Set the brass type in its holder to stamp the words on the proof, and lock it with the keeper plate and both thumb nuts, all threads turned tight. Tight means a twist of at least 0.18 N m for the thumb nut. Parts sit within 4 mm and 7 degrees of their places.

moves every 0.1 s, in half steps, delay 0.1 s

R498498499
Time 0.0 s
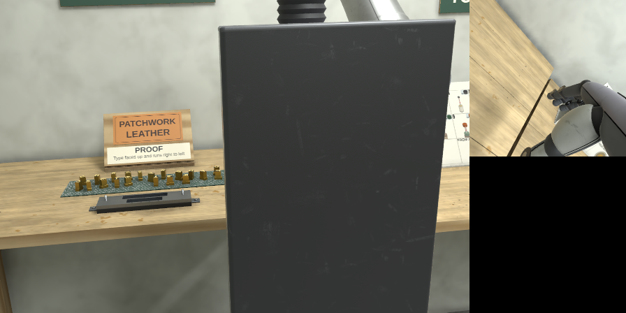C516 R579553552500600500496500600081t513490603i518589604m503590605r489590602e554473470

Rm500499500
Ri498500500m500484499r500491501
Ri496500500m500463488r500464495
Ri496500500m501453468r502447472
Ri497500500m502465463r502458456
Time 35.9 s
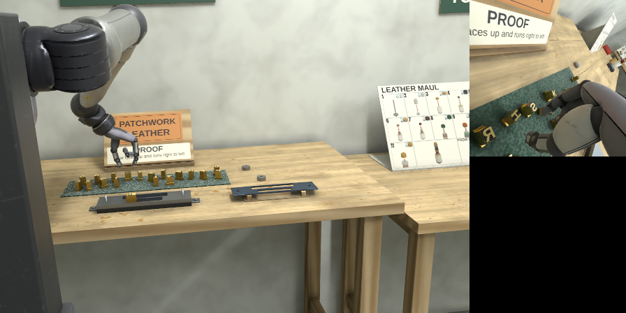C516 R424593569500600499592500540015t513520604i513560606m505536562r492534556e443500518

hold
hold
hold
hold
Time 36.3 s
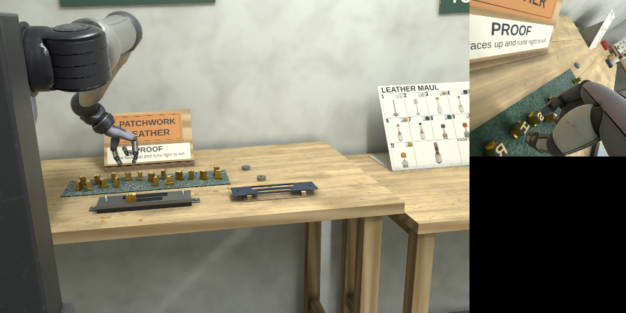C516 R423593572500600500593500537015t513520604i513560606m505536562r492534556e441503518

hold
hold
R501496498
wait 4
R500506497
R500514497
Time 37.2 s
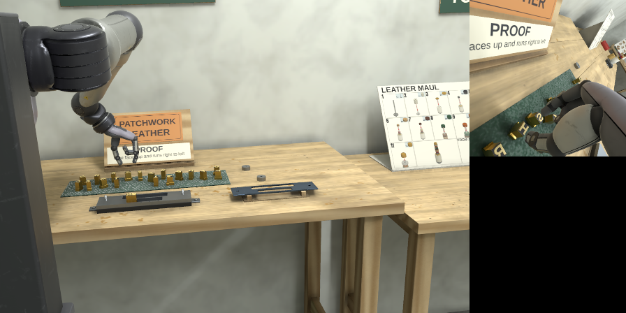C516 R424592572500600500593500537015t513520604i513560606m505536562r492534556e441502518

R500524497
R498530499
R498532499
R498530499
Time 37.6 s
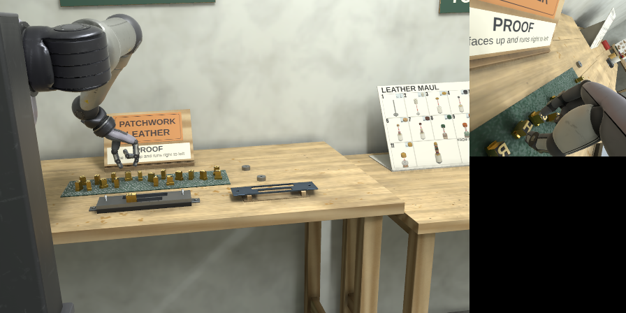C516 R424596572500600500593500537015t513520604i513560606m505536562r492534556e440505519

R498524499
R498518499
hold
hold
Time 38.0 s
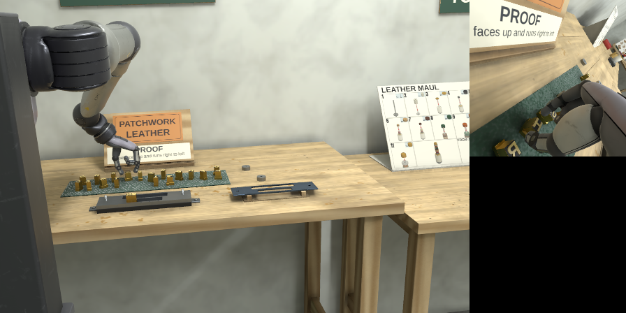C516 R424600572500600500593500537015t513520604i513560606m505536562r492534556e439508519

hold
hold
Rt500504500i500494500
hold
Rt500504500i500494500
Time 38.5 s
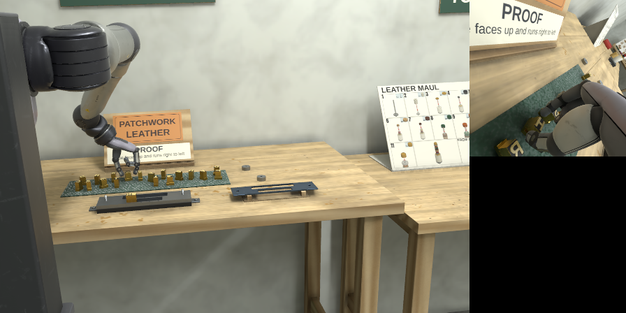C516 R424601572500600500593500537012t513522604i513557606m505536562r492534556e439509519

Rt499504500i500494500
Ri500494500
Rt500504500i501494500
Rt500502500i500496499
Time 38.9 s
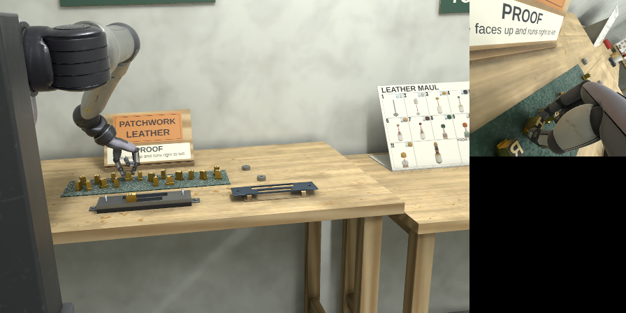C516 R424601572500600500593500537006t512525605i513551606m505536562r492534556e439509519

Rt501507498i501493497m500500499r500500499
Rt502511496i502489495m501500497r500500497
Rt502512496i502489496
Rt501512496i502489496m500500497
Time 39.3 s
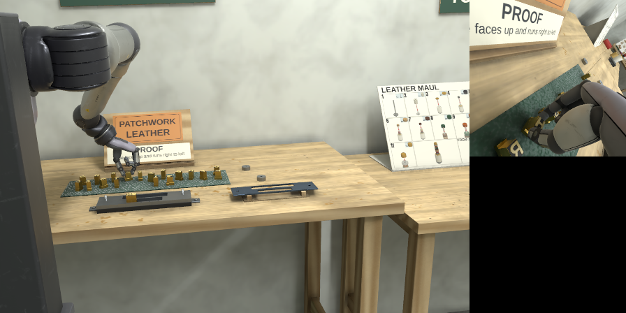C516 R424601572500600500593500537005t513526604i514549605m505537561r492534554e439509519

Rt501512497m500500497r500500498
Rr500500498
Rm500500497r500500498
hold
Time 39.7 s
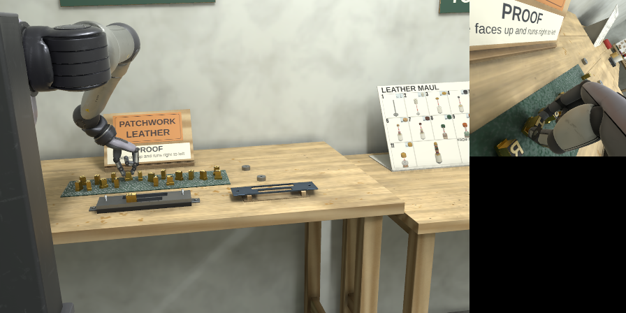C516 R424601572500600500593500537004t513526604i514550605m505537557r492534551e439509519

Ri501488496m500500497r500500498
hold
hold
R500490497m500501498r500501498
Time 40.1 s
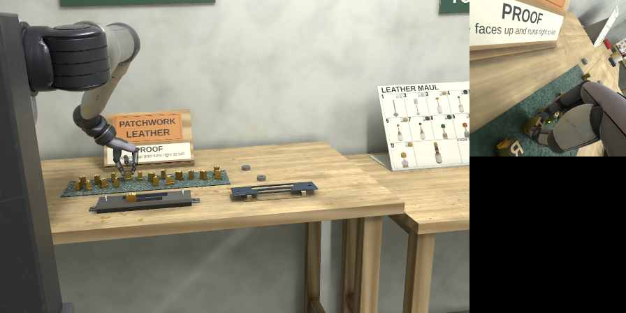C516 R424601572500600500593500537005t513526604i513550605m505537554r492534549e439509519

R500474497
R500456497
R498448496
R501448493500492500500r500501499
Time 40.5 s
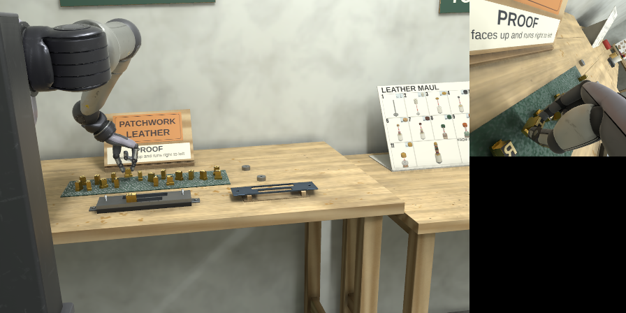C516 R424597572500600500593500537005t513526604i513549605m506538553r492535547e440506519

R505458481500478500500
R511472465500456500500
R519484446498436499500
R524492429498420499500
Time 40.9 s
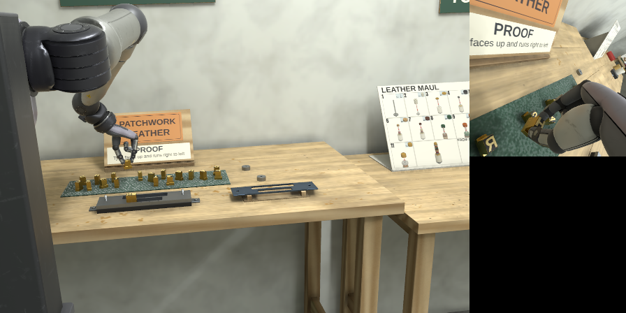C516 R425591569500600500587499550005t513526604i513549605m506538553r492536547e444499518

R527496416498412499500
R530498406499408502500
R532500397499408502500e599460452
R536498387499408502500e608472444
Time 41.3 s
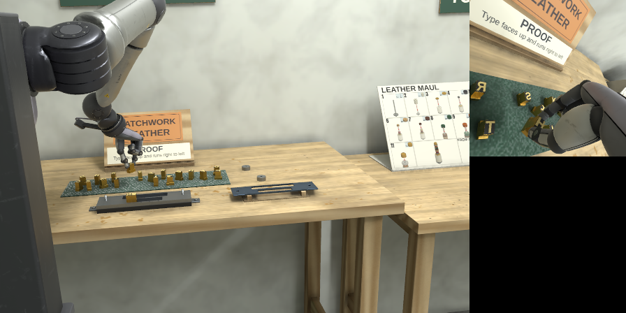C516 R430590557501600501553499585005t513526604i513549605m506538553r492536547e456489513

R538500378497412500500e616482434
R538498371500420500500
R539498367500430500500
R534500376500446500500
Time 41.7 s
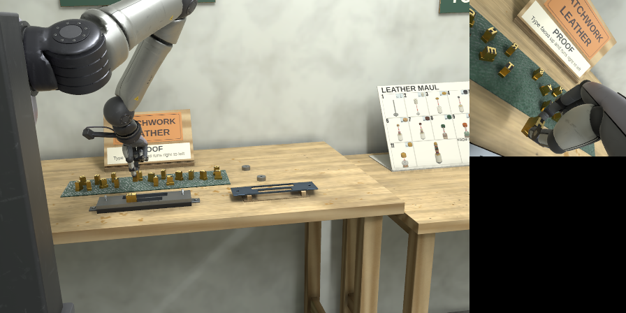C516 R437590538501600500509500600005t513526604i513549605m506538553r492536547e474485503

R528502396499462502500
R518502427499478502500
R509502461
hold
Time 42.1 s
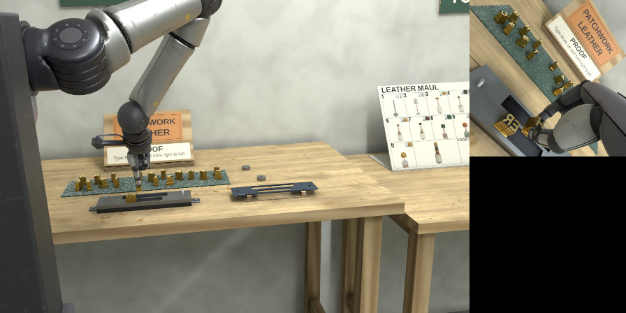C516 R442591522500600500487500599005t513526604i513549605m506538553r492536547e487485492

hold
R498498499
hold
hold
R498508499509502502500
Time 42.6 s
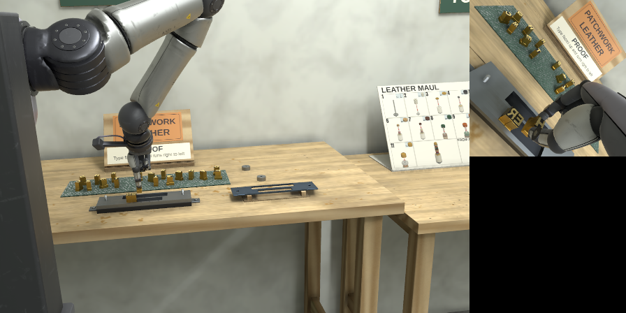C516 R442591521500600500487500599005t513526604i513549605m506538553r492536547e488485490

R498516496516502503500
R498524496519504502500e537562486
R499524494516502503500
R500522497
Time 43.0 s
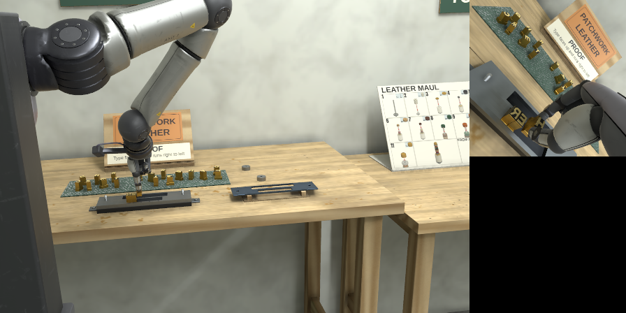C516 R442593521498600507488492599005t513526604i513549605m506538553r492536547e491491489

R498516499
R498510499503500500500
R498508499
R500506497
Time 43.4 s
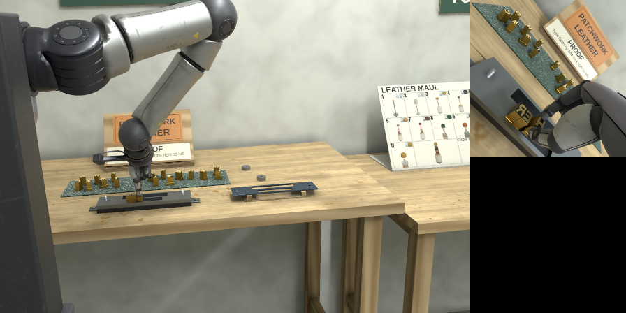C516 R442596520498599511488489599005t513526604i513549605m506538553r492536547e493497489

R498504496
R498504499496500499500
R497504500488500498500
R495504503484500497500
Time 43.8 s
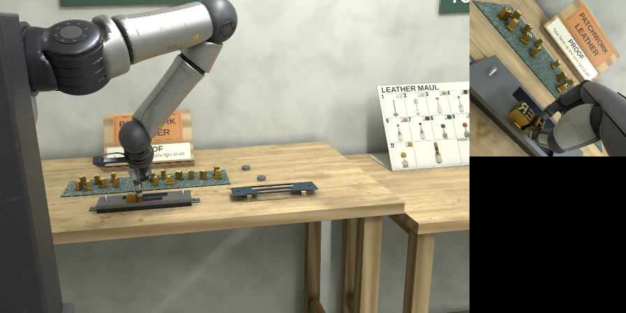C516 R442597520498599510488490599005t513526604i513550606m506538553r492536547e493498489

R493504505481500498500
R492504504
R492504501
hold
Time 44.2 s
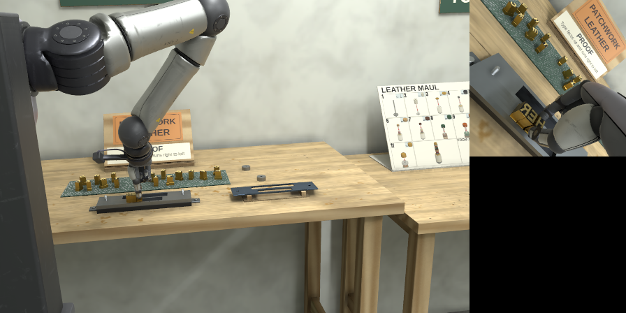C516 R441598521499600501488499599005t513526604i513550606m506538553r492536547e489494493

R496500499
hold
hold
hold
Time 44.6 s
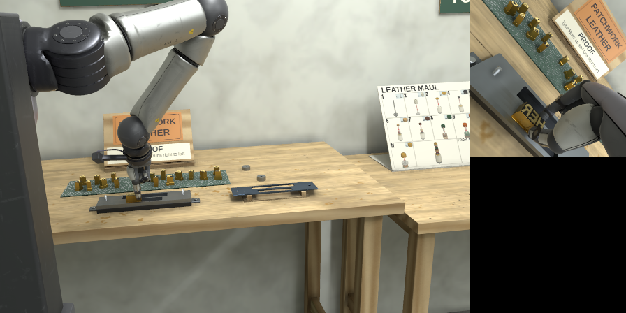C516 R441598521499600501488499599005t513526604i513550606m506538553r492536547e489494493

hold
R496500499
hold
hold
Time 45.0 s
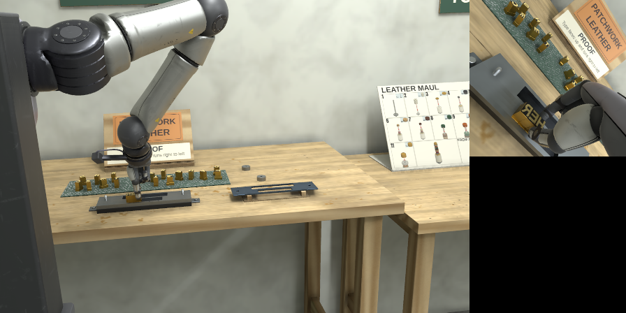C516 R441599521499600501488499599005t513526604i513550606m506538553r492536547e489494493

hold
Rt501509497i502491497
Rt500503499i500497499
Rt500499500i500501500
Rt500498500i499502500
Rt501497500i500503500
Rt501496500i500504500
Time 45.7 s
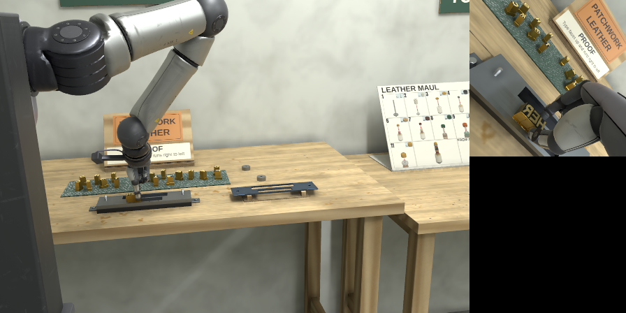C516 R441599521499600501488499599008t512524604i513552606m506538553r492536547e489495494

Rt500495500i500507500m500499504r500499504
Rt500497500
Rm500499507r500500505
Rm500500505r500499505
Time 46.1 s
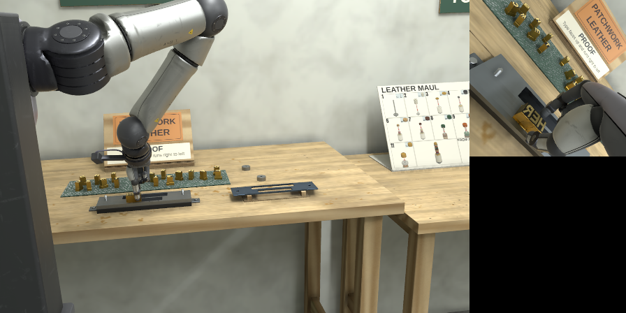C516 R441599521499600501488499599015t513520604i513558606m506537556r492535550e489495494

Rm500500505
Rm500500502r500499503
Rm500500502
hold
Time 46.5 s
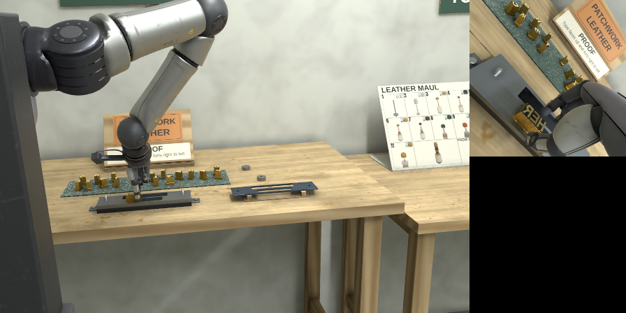C516 R441599521499600501488499599016t513519604i513560606m506536562r492534555e489495494

hold
R498494499
R498490499
R498480499
R498474499
R498476499
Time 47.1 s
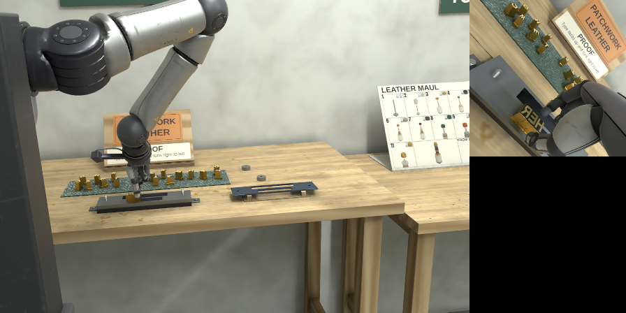C516 R441597521499600501488499599016t513519604i513560606m506536562r492534555e489493493

R497482503
R488484518
R477484541e471484523
R459486570e452482543
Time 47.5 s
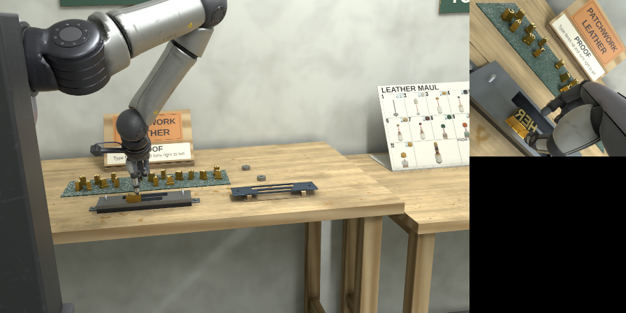C516 R441594521499600501488499599016t513519604i513560606m506536562r492534555e488490492

R444492594498498499500e432486558
R433494610e416490565
R426498615
R425498617500498500500
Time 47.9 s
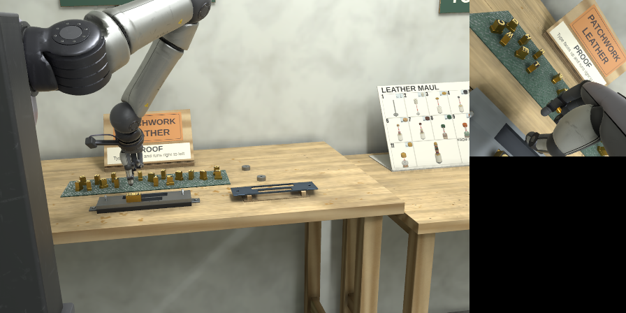C516 R434593534500600500487500599016t513519604i513560606m506536562r492534555e479487500

R428498614
R437498599
R450498578
R466498547
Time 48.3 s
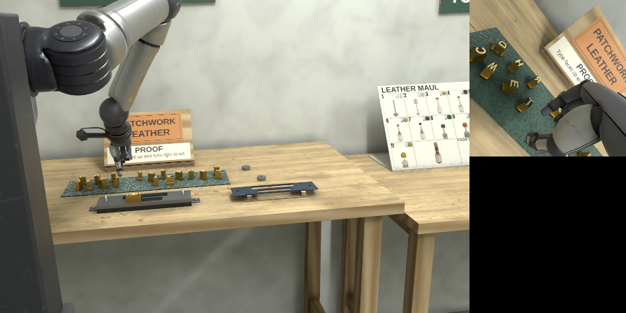C516 R423593553500600500487500599016t513519604i513560606m506536562r492534555e463487509

hold
hold
hold
hold
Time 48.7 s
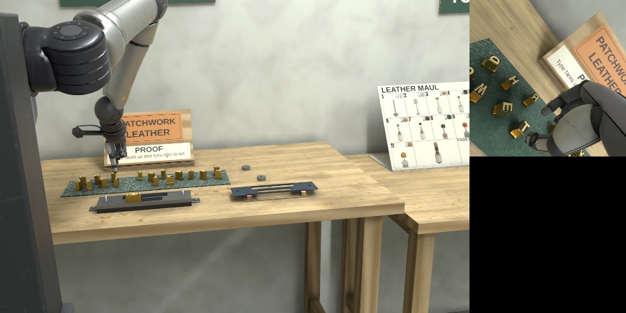C516 R418593559500600500487500599016t513519604i513560606m506536562r492534555e457487512

hold
hold
R500500497
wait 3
R498504499500504500500
R498512499500510500500
R497522500
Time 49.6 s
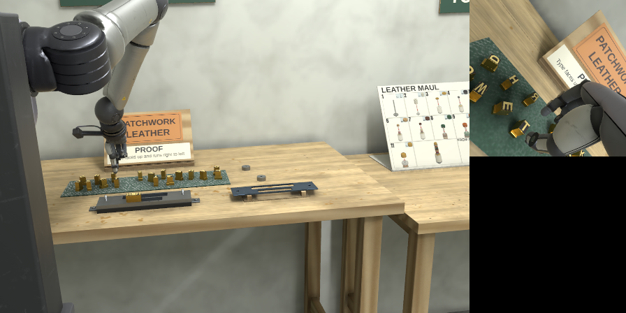C516 R419593559500600500488500599016t513519604i513560606m506536562r492534555e457487512

R497530500
R497530500
R498528499
R498522499e502526507
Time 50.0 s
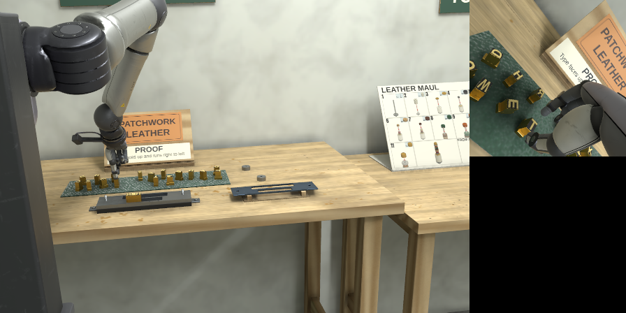C516 R419598559500600500491500600016t513519604i513560606m506536562r492534555e456491513

R500518497e503522505
R498510499e503514503
Re502508501
hold
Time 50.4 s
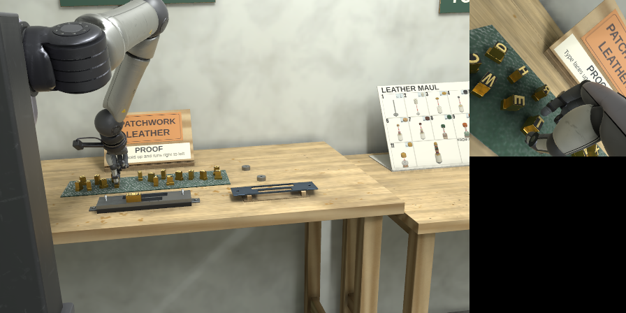C516 R419601559500600500491500600016t513519604i513560606m506536562r492534555e456494514

hold
Rt500504500i500494499
Rt500505500i500493499
Ri500494500
Rt500504500i500496500
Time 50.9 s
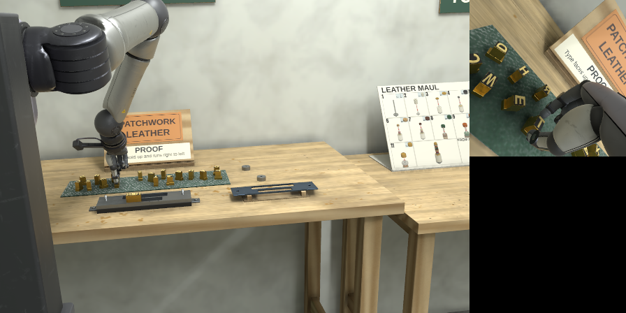C516 R419601559500600500491500600009t513523604i513554605m506536562r492534555e457495514

Rt500504500i500496500
Rt500504500i501495500
Rt500501500i500498500
Rt500505498i501494498m500500499r500500499
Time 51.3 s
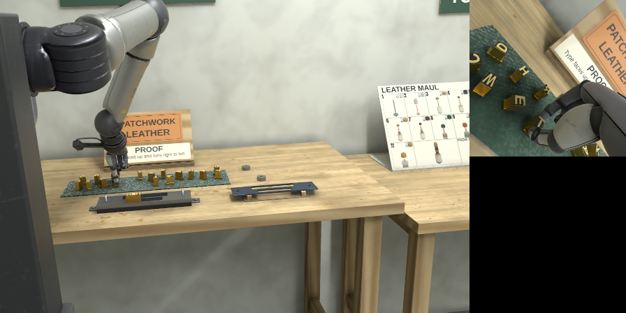C516 R419601559500600500491500600006t513525605i513551606m506536562r492534555e457495514

R498500499t501510497i502490496m500500497r500500497
Rt501511496i502490496
Rt501512496i501490496m500500497
Rt501512497m500500497r500500498
